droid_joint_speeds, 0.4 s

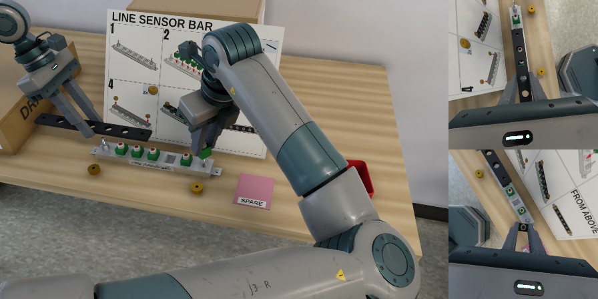R joints 42 65 -24 116 -98 98 -1, 550 -414 106, 25 20 -95, 62 -79 -1, 25. L joints 81 5 -75 74 91 -80 -36, 635 -156 83, -9 -41 -91, -98 22 0, 31. Torso joints 544. Camera 11 -455 604, 73 0 -69, 0 -100 1

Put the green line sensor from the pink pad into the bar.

[0.25, -0.33, -0.28, -0.41, 0.23, -0.02, -1.21, 1.00, 0.00, 0.00, 0.00, 0.01, 0.00, 0.00, 0.01, 1.00, 0.000]
